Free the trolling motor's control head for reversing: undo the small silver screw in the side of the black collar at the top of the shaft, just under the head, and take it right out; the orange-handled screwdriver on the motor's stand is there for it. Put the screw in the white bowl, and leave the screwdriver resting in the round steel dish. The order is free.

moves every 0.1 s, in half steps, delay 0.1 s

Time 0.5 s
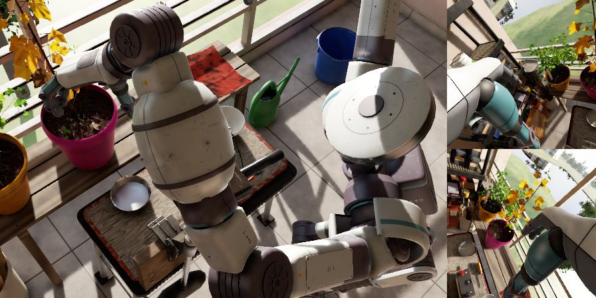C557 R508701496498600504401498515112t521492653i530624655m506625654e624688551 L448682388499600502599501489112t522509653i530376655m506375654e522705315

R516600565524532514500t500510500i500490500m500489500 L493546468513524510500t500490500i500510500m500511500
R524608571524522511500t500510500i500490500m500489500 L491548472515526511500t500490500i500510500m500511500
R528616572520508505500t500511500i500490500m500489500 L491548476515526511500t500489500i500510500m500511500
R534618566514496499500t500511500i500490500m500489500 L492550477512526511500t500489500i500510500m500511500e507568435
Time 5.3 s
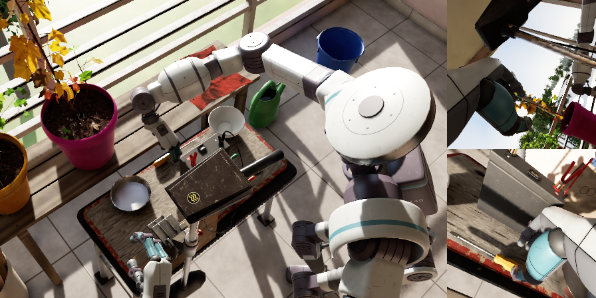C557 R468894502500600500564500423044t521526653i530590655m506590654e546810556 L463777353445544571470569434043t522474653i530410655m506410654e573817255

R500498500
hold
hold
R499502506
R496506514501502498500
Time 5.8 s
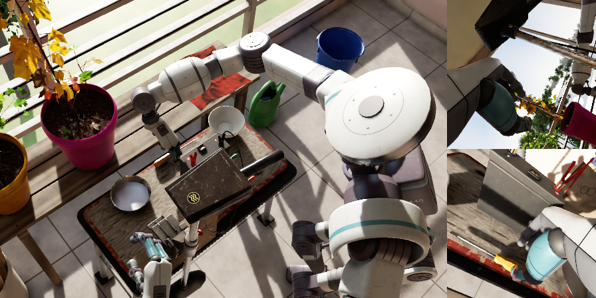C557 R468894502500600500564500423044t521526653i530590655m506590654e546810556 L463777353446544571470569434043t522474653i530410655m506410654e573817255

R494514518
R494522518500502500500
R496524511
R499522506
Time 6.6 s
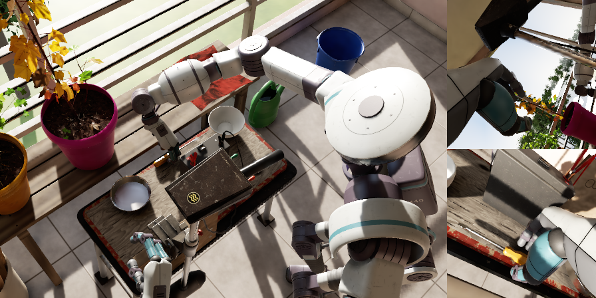C557 R467900506500600500562500422044t521526653i530590655m506590654e546813555 L463777353446544571470569434043t522474653i530410655m506410654e573817255

R500500500
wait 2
R500504500
R500510500
R500512500
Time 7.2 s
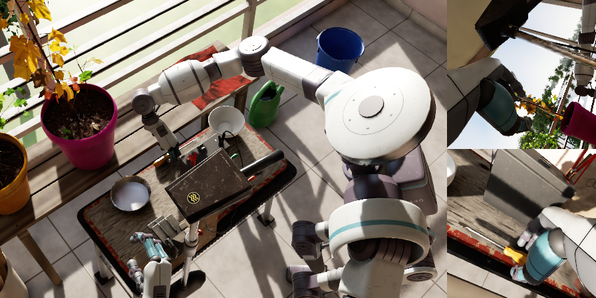C557 R467901506500600500562500422044t521526653i530590655m506590654e546813555 L463777353446544571470569434043t522474653i530410655m506410654e573817255

R500512500
R500510500
R500510500
R500510500
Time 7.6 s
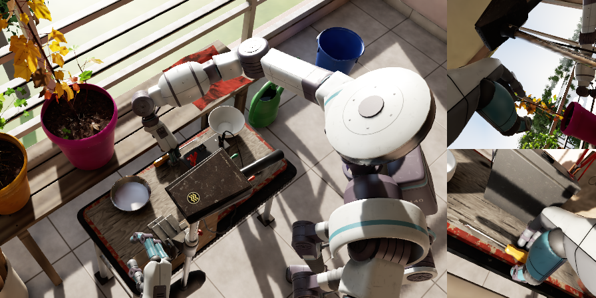C557 R467903506500600500562500422044t521526653i530590655m506590654e546815554 L463777353446544571470569434043t522474653i530410655m506410654e573817255

R500510500
R500500500
hold
hold
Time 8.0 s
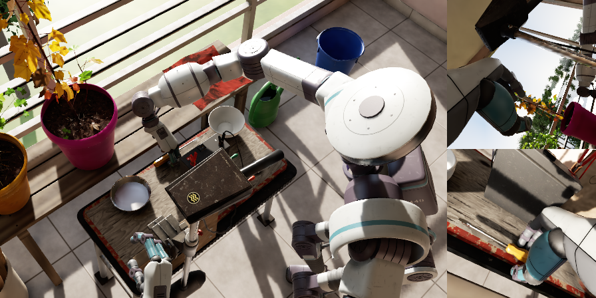C557 R467904506500600500562500422044t521526653i530590655m506590654e546815553 L463777353446544571470569434043t522474653i530410655m506410654e573817255

hold
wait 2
Rt500502500i500498500
Rt500506500i500495500m500496500
hold
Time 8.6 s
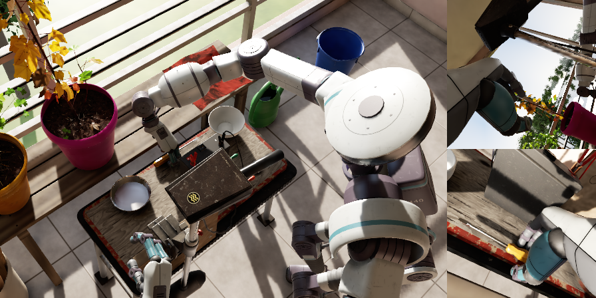C557 R467904506500600500562500422044t521526653i530590655m506590654e546815554 L463777353446544571470569434043t522474653i530410655m506410654e573817255

Rt500505500i500494500m500496501
Rt500504500i500494500m500496501
Rt500504500i500494500m500495500
Rt500504500i500494500m500494500
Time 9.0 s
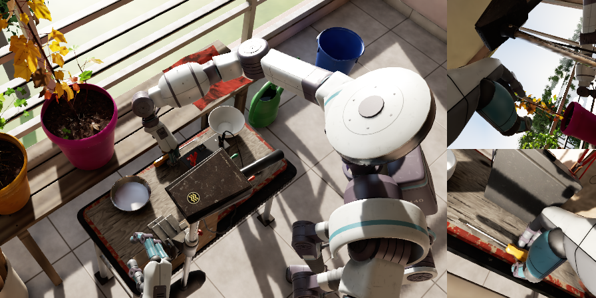C557 R467904506500600500562500422032t522532653i530583655m506586655e546815554 L463777353446544571470569434043t522474653i530410655m506410654e573817255

Rt500504500i500494500m500494500
Rt500504500i500494500m500495500
Rt500499500i500498500m500494500
Rt500509498i500493498m500497499
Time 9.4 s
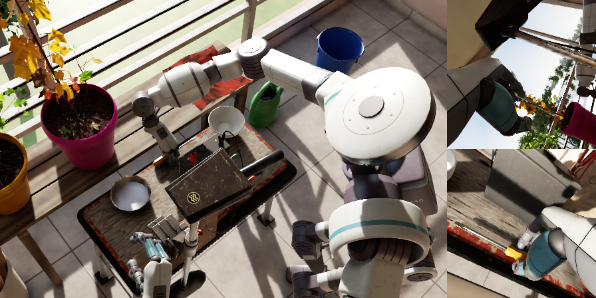C557 R467904506500600500562500422023t522535654i530578655m506579655e546815554 L463777353446544571470569434043t522474653i530410655m506410654e573817255

Rt502521494i500487495m500495497
Rt503531489i500481493m500492496
hold
Rt503530490i499481493m500490496
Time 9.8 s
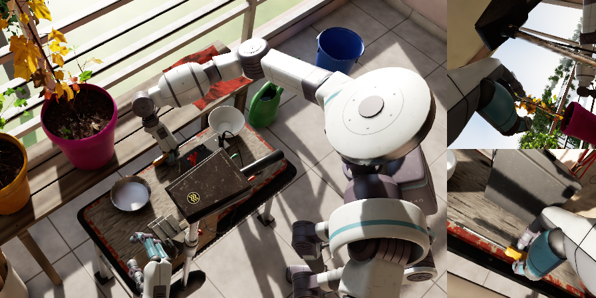C557 R467904506500600500562500422019t522537653i530576655m506578654e546815554 L463777353446544571470569434043t522474653i530410655m506410654e573817255

Rt503529490i499480493
hold
hold
R498492499e506510497 L500492500e490524517
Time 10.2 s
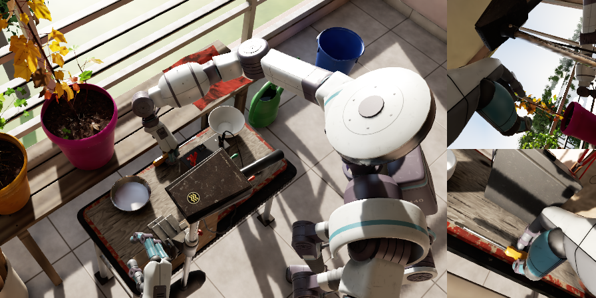C557 R467904506500600500562500422019t522537653i531576655m505578654e546815554 L463777353446544571470569434043t522474653i530410655m506410654e573817255

R497480501e514518492 L502480501e477548540
R497466501e519514488 L500466500e470550552
R498454499499500502500e517502487 L500454500499500502500e466534554
R497442498e517492487 L502442501e465516553
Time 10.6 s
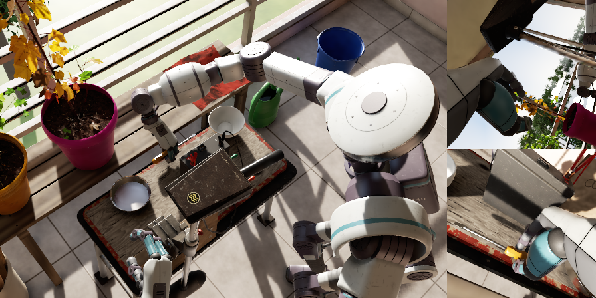C557 R467899506500600500562500422019t522537653i531576655m505578654e548818552 L463772353446544571470569435043t522474653i530410655m506410654e569825262

R497444501e512484486 L502444501e471500546
R498448499e508480486 L500448500500500500500e479488536
R498456499502500501500e506476485 L500458500e486482529
R498458499e505472487 L500458500e489480528
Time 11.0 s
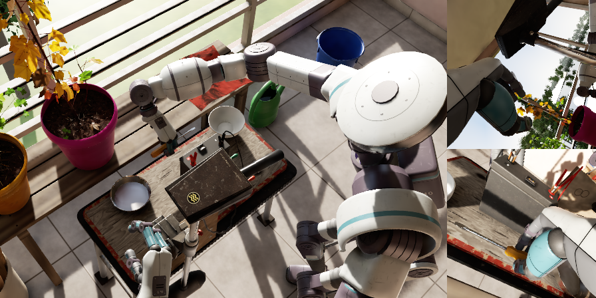C557 R466887506499600499563500422019t522537653i531576655m505578654e550815549 L463760353445543572469569435043t522474653i530410655m506410654e563825272

R500456500e505470487 L500456500e490476526
R500456500e505470484 L502454501e490474526
R498454499e506470482 L500454500e490472529
R498452499e506468482 L500454500e490470529
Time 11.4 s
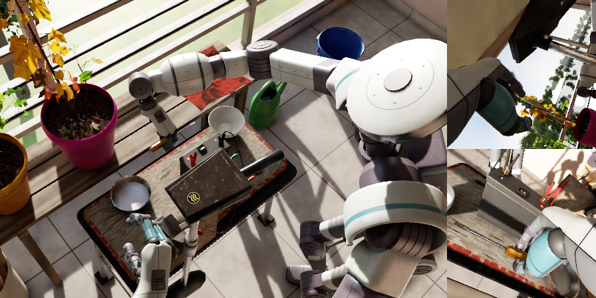C557 R466878506499600500563501422019t522537653i531576655m505578654e551808546 L464751353445543572469569435043t522474653i530410655m506410654e560820278

R500456500e507468481 L500458500500500500500e493470528
R503460499e506470478 L500462500e496470528
R503464499e508470474 L500464500e496470530
R503472499e506472469 L500472500e499472534
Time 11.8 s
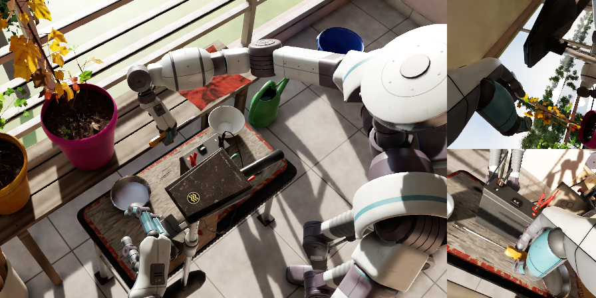C557 R466868506499600500563501422019t522537653i531576655m505578654e553802542 L464742353445543572469569435043t522474653i530410655m506410654e558814284

R505488499501500498500e506480466 L497488501499500497500e503480534
R507504500e505498475 L496504500e501496526
R504510500501500498500 L496508500e499504513
Le497504501
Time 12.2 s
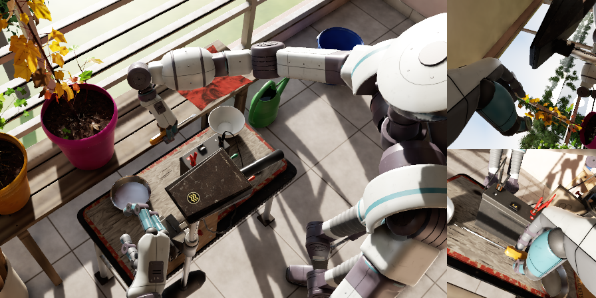C557 R467867506500600500562500422019t522537653i531576655m505578654e554798536 L463740353446544572470570435043t522474653i530410655m506410654e559810291

hold
hold
R500474477505500512500
R495448453509498524500
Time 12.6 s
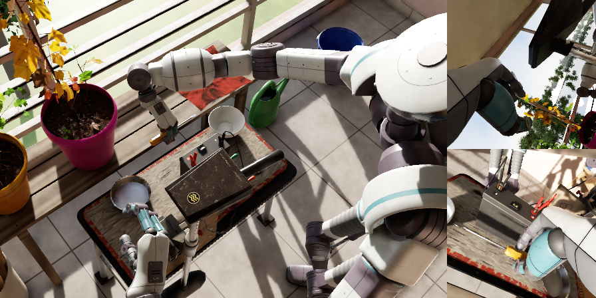C557 R467867506499600500562501422019t522537653i531576655m505578654e554799536 L463740353446544572470569435043t522474653i530410655m506410654e558811291

R494424427513496537500
R497414413517494547500 L503500499
R505412404516492553500
R511412405515492555500 L500500500
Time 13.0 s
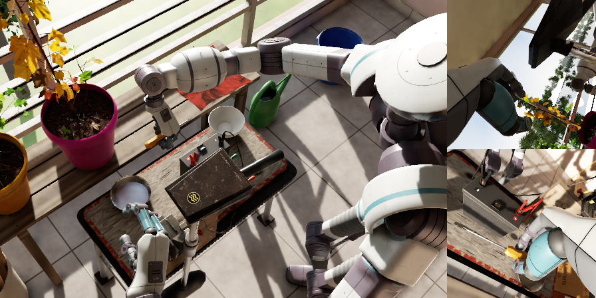C557 R465851491471595512561528426019t522537653i531576655m505578654e560799542 L463740353446544572470569435043t522474653i530410655m506410654e559811291

R519418407515490555500
R525424408516490556500
R533430411516490556500 L500500500
R539432412514490556500 L500500500
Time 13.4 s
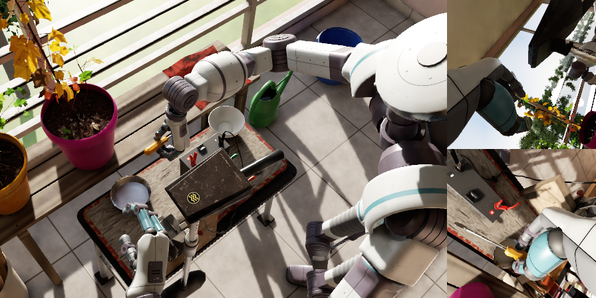C557 R467834471435573521547560436019t522537653i531576655m505578654e565799546 L463740353446544572470569435043t522474653i530410655m506410654e559811291

R547438414512490555500
R553444415514488556500
R560448419514488556500 L500500500
R565452420514488556500
